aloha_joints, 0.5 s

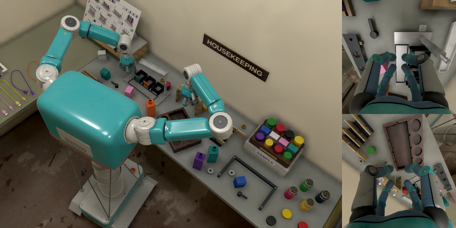R joints 82 86 -64 124 107 -93 -28, 363 -321 269, -1 -1 -100, 7 100 -1, 35, tips 0 -24 123, 24 0 123, 0 24 123, -24 0 123. L joints 93 44 -95 93 -82 69 100, 480 144 121, 0 -1 -100, 82 57 -1, 20, tips 0 16 123, 16 0 123, 0 -17 123, -16 0 123. Torso joints 437. Base. Camera -520 -675 1545, 50 25 -83, 50 -86 4
[1.619, 0.765, -1.660, 1.626, -1.426, 1.204, 1.742, 0.16, 0.000, 0.016, 0.123, 0.016, 0.000, 0.123, 0.000, -0.017, 0.123, -0.016, 0.000, 0.123, 1.434, 1.494, -1.111, 2.163, 1.865, -1.620, -0.488, 0.27, 0.000, -0.024, 0.123, 0.024, 0.000, 0.123, 0.000, 0.024, 0.123, -0.024, 0.000, 0.123, 0.437, 0.000, 0.000, 0.000]

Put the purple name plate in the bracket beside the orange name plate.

[1.593, 1.170, -1.724, 2.101, -1.546, 1.154, 1.812, 0.17, 0.000, 0.017, 0.123, 0.017, 0.000, 0.123, 0.000, -0.017, 0.123, -0.017, 0.000, 0.123, 1.434, 1.494, -1.111, 2.163, 1.865, -1.620, -0.488, 0.28, 0.000, -0.024, 0.123, 0.024, 0.000, 0.123, 0.000, 0.024, 0.123, -0.024, 0.000, 0.123, 0.437, 0.000, 0.000, 0.000]
